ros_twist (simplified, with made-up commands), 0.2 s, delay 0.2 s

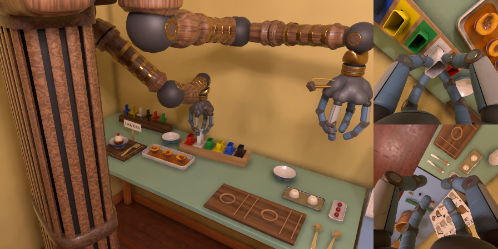R 554 -549 470, 0 0 -100, 100 9 0, 55, tips 0 -37 179, 27 0 179, 0 37 179, -27 0 179. L 670 210 134, -2 -1 -100, -90 -44 2, 40, tips 0 30 178, 20 0 178, 0 -30 178, -20 0 178. Base. Camera -351 -918 898, 57 70 -43, 78 -63 1

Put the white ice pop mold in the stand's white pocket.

right_twist: {linear: {x: 0.000, y: 0.000, z: 0.000}, angular: {x: 0.00, y: 0.00, z: 0.00}}
right_gripper: {position: 0.055}
right_thumb: {thumb_x: 0.000, thumb_y: 0.000, thumb_z: 0.000}
right_index: {index_x: 0.000, index_y: 0.000, index_z: 0.000}
right_middle: {middle_x: 0.000, middle_y: 0.000, middle_z: 0.000}
right_ring: {ring_x: 0.000, ring_y: 0.000, ring_z: 0.000}
left_twist: {linear: {x: 0.004, y: 0.001, z: -0.026}, angular: {x: 0.00, y: 0.00, z: 0.00}}
left_gripper: {position: 0.025}
left_thumb: {thumb_x: 0.000, thumb_y: 0.000, thumb_z: 0.000}
left_index: {index_x: 0.000, index_y: 0.000, index_z: 0.000}
left_middle: {middle_x: 0.000, middle_y: 0.000, middle_z: 0.000}
left_ring: {ring_x: 0.000, ring_y: 0.000, ring_z: 0.000}
cmd_vel: {linear: {x: 0.000, y: 0.000}, angular: {z: 0.00}}
